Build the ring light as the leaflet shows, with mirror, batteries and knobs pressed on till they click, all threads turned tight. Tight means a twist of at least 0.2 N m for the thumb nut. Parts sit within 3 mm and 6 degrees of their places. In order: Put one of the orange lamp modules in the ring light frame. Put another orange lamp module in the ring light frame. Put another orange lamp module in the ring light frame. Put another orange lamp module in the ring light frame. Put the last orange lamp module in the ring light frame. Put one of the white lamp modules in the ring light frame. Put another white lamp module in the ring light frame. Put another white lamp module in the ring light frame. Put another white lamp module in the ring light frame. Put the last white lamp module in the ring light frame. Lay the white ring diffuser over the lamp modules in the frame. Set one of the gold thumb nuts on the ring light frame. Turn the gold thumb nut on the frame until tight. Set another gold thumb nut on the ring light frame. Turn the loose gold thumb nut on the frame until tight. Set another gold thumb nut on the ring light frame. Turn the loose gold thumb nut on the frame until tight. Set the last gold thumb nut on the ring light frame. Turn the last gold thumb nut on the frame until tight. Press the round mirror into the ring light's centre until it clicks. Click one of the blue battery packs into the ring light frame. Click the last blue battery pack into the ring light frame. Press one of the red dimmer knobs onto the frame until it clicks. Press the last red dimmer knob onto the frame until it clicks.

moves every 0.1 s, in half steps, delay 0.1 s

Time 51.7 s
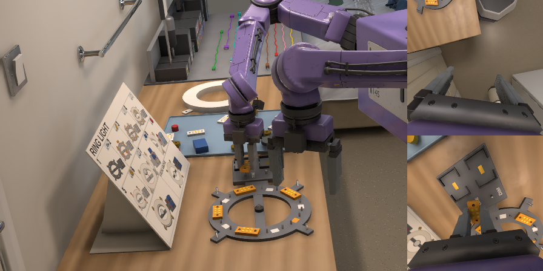C525 R503709640500600501593501462023e528620714 L523652508500600500587500451094e605602491

R551500372497518499500e451478386
R551500372497518499500e458482381
R551500372498518501500e466484376
R553500371498518501500e476488373
R551500372500516500500e484492373
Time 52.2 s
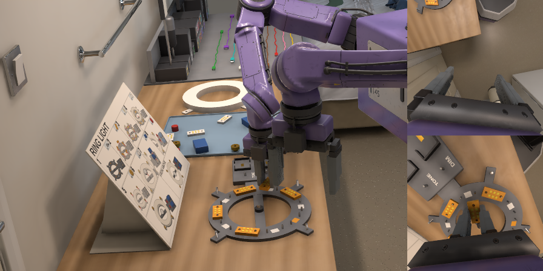C525 R513709613500600501587501450023e518615690 L523652508500600500587500451094e605601491

R552502376499516498500e493498374
R548502382497516499500e500502382
R540508401497514499500e504508402
R530514425498510501500e505512425
R518518457e503512457
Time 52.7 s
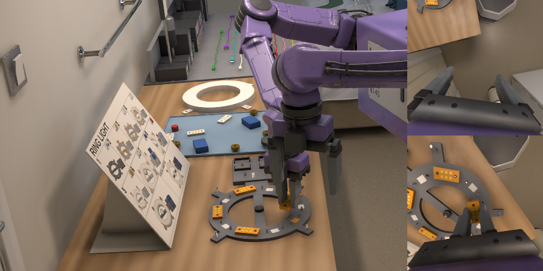C525 R523709589500600501581501441023e516614664 L523652508500600500587500451094e605601491

R508516480
R500512494
hold
R500504500
hold
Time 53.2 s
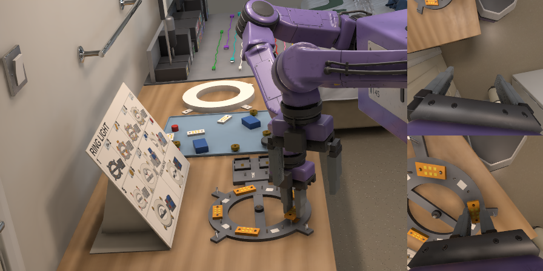C525 R525712585500600500580500440023e517616658 L523652508500600500587500451094e605601491

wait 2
R502502499500502500500
R502506499
R502510499
R500514500
R500514500
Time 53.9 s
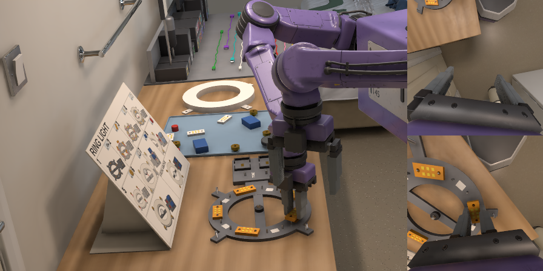C525 R525713585500600500579500439023e517617657 L523652508500600500587500451094e605601491

R500514500
R500512500
R500512500
R500510500
hold
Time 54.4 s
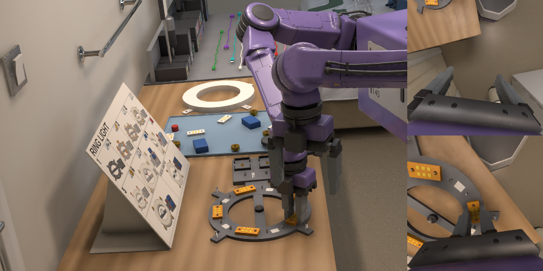C525 R525716585500600500579500439023e516618656 L523652508500600500587500451094e605601491

hold
hold
R501502502500500500510
hold
hold
hold
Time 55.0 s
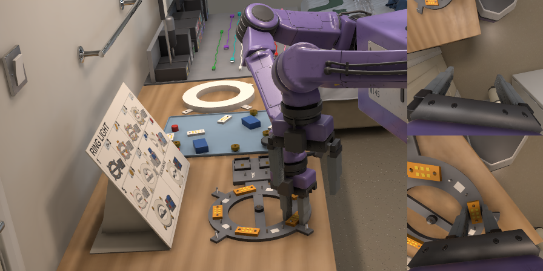C525 R525717585500600500579500439033e516618656 L523652508500600500587500451094e605602491

R500488500
R499466503500498500500
R488450521500496500500e500476538
R468448552500492500500e496476571
R452462585500488500503e493486601
R438478606500486500500e497492614
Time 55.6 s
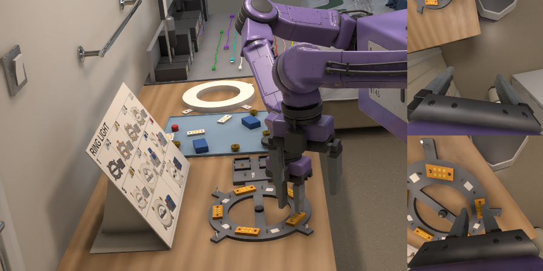C525 R522709590500600500581500441034e516615662 L523652508500600500587500451094e605601491

R433492618500484500500e502506623
R432498621502484499500e510510621
R432500621502484499500e515518619
R432502621502484499500
R429502619500484500500
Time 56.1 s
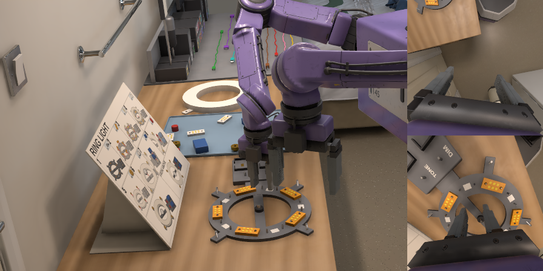C525 R508707614500600500587500451036e517616687 L523652508500600500587500451094e605602491

R430502621500484500500
R432500621502484499500e539524595
R432500621502484499500e540530586
R429500619503484501500e542530577
R429502619501484502500e543526568
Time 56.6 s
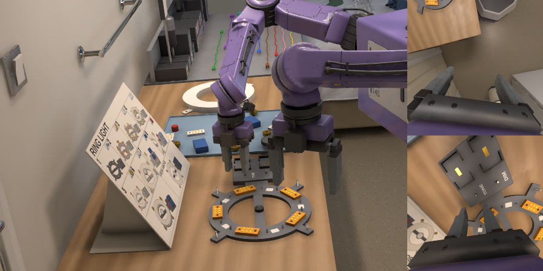C525 R493707640501600499592499462036e524620709 L523652508500600500587500451094e605601491

R430500621501484502500e539524557
R432500621502486499500e537524551
R432500621502486499500
R431500619502486499500
R431500619501484502500
